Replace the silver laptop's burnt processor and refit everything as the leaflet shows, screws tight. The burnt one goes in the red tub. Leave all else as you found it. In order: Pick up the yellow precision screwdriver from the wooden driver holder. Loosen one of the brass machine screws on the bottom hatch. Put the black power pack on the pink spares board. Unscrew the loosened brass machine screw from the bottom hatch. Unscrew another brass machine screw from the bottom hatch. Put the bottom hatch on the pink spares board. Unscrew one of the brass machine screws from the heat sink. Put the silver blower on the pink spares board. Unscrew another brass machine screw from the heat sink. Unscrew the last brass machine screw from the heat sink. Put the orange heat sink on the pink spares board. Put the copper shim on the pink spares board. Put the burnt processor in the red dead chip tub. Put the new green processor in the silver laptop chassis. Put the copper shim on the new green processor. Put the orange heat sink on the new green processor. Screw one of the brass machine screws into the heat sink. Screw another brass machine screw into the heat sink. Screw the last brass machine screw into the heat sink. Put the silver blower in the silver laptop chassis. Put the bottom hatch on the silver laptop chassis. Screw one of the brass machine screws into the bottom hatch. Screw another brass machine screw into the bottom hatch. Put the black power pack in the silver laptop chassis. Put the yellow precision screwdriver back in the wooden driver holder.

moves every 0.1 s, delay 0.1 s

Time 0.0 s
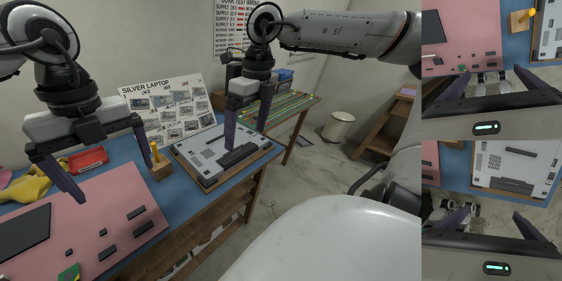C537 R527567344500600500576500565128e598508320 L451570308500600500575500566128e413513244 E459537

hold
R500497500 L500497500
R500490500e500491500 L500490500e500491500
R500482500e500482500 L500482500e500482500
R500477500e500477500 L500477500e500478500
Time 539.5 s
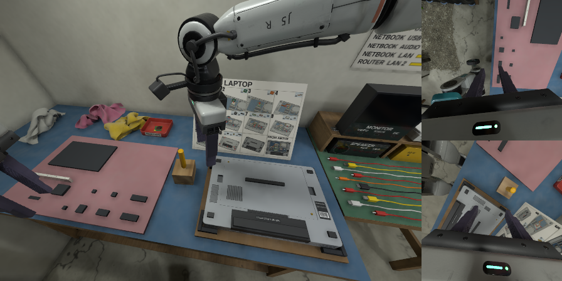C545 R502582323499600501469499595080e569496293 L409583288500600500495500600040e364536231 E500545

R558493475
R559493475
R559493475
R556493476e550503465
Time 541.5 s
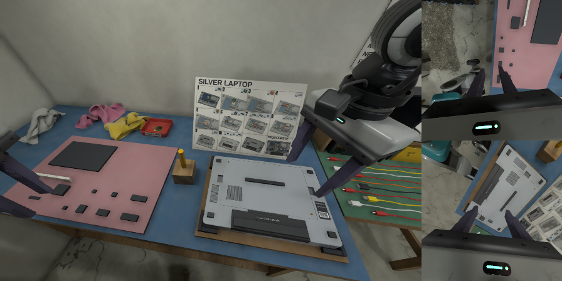C545 R555575300500600500469500595080e620499264 L409583288500600500495500600040e364536231 E500545

done
